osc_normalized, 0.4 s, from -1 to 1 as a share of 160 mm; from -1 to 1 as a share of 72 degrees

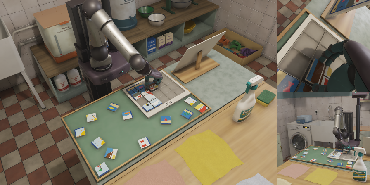R 439 133 48, 0 -7 -100, 1 100 -7, 45, tips 15 16 124, 24 76 125, 6 76 125, -10 42 56, -22 42 51. Base. Camera 1216 -446 950, -60 37 -70, 57 82 -5

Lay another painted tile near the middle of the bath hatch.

[-0.001, 0.003, -0.056, 0.000, 0.000, 0.000, 0.37, -0.001, -0.021, 0.006, -0.001, 0.010, 0.002, 0.004, 0.016, 0.007, 0.003, 0.010, -0.004, 0.000, 0.000, 0.000, 0.000, 0.000, 0.000]
